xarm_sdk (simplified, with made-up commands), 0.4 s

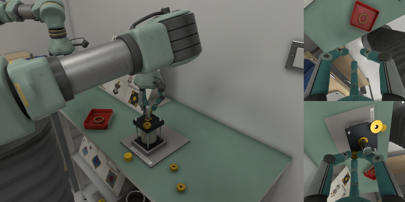R 543 -71 146, 0 0 -100, -70 71 0, 15, tips 0 -16 147, 13 8 146, -13 7 146. L 411 260 219, -1 0 -100, 0 -100 0, 34, tips 0 25 146, 21 -13 147, -22 -13 147. Base. Camera 81 -571 566, 60 63 -50, 71 -70 -3
right.set_servo_cartesian([542.8, -71.5, 146.1, 179.9, 0.1, -135.5])
right.set_gripper_position(88)
right.move_thumb(0.0, -15.6, 146.9)
right.move_index(13.2, 7.7, 146.5)
right.move_middle(-13.2, 7.5, 146.3)
left.set_servo_cartesian([410.6, 259.7, 218.9, 179.8, 0.3, -0.1])
left.set_gripper_position(204)
left.move_thumb(0.0, 25.1, 146.4)
left.move_index(21.5, -12.5, 146.8)
left.move_middle(-21.8, -12.8, 147.0)
base.move(0.0, 0.0, 0.0)

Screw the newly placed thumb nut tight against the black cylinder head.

right.set_servo_cartesian([542.2, -72.6, 139.2, 179.9, -0.3, -178.7])
right.set_gripper_position(106)
right.move_thumb(0.0, -16.2, 147.0)
right.move_index(14.2, 8.7, 146.7)
right.move_middle(-14.3, 8.5, 146.8)
left.set_servo_cartesian([410.3, 259.6, 219.0, 179.8, 0.3, -0.1])
left.move_thumb(0.0, 24.9, 147.2)
left.move_index(21.8, -12.6, 147.0)
left.move_middle(-21.6, -12.8, 147.1)
base.move(0.0, -0.1, 0.0)
